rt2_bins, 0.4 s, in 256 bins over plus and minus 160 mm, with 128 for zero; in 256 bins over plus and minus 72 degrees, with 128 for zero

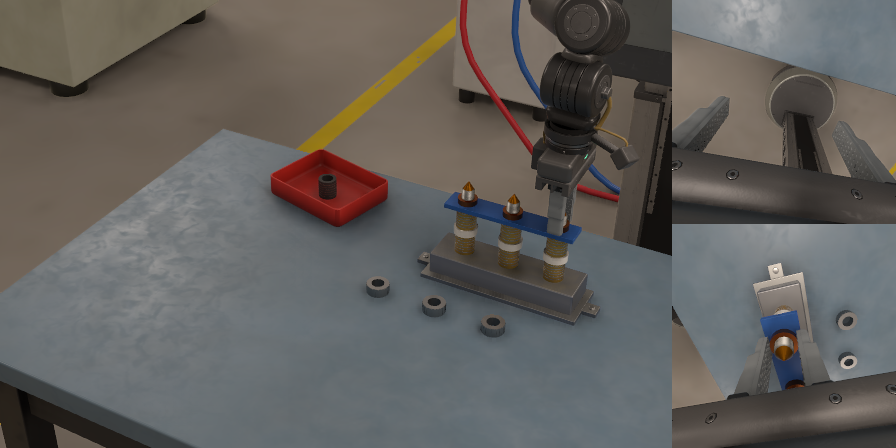R 549 -59 991, 0 0 -100, 100 -3 0, 28. L 347 215 1117, 0 0 -100, 0 -100 0, 110. Base. Camera 1846 272 1851, -74 -39 -55, -46 89 -1

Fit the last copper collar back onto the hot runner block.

0 128 127 127 128 128 128 154 128 128 128 128 128 128 0 128 128 128
